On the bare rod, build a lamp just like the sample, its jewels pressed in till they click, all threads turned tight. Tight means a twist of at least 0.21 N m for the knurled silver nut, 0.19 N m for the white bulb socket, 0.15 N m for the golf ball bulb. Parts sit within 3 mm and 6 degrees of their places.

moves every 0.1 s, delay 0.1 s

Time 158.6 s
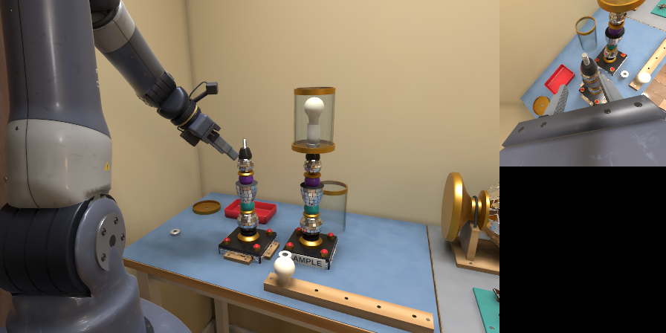C517 R483551439560574530545500411071e446457357

R474533539500496500535
R475534544501491499500
R476534547502487498500
R477533547502484498500
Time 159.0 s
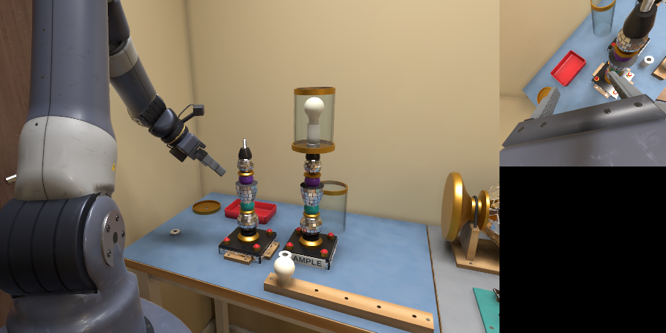C517 R473564455559574533550499413102e443463373

R478533547502483499500
R478533548502483499500
R479534549502485499500
R480534547501487499500
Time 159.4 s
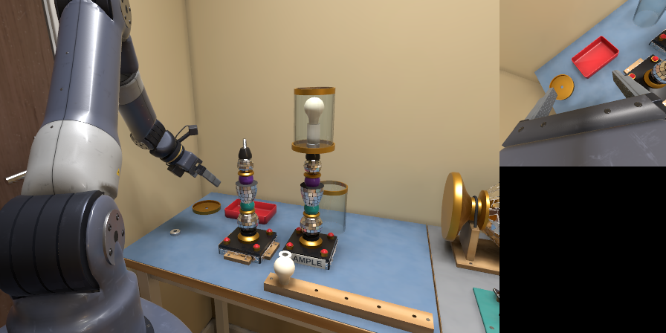C517 R464579476551571548568500427110e440475390

R483532542501490500500
R486530536501493500500
R492525526501495500500
R496519516
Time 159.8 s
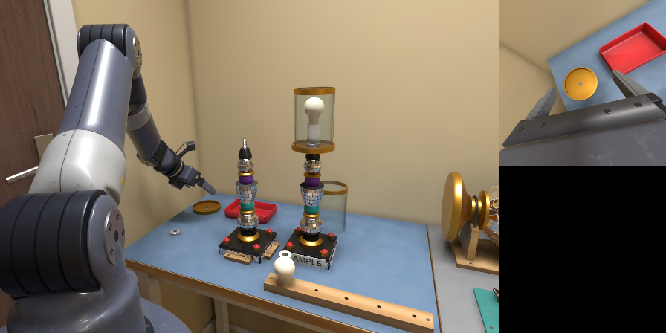C517 R456595496544571555579499438110e437493407

R499512508
R500506503
R501502500
hold
